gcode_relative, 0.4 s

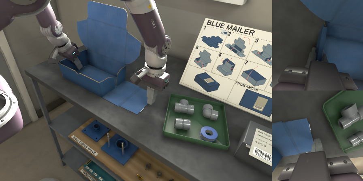R 502 -302 44, 0 -1 -100, 1 -100 1, 0. L 510 127 24, 39 0 -92, 2 -100 1, 16. Base. Camera 27 -558 505, 65 45 -62, 59 -80 4

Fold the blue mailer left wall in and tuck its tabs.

T1 G91 G1 X0.6 Y0.1 Z-0.4 A0.0 B0.0 C0.0 S0.4
T2 G91 G1 X3.3 Y-0.4 Z11.1 A0.0 B0.1 C0.1 S15.9
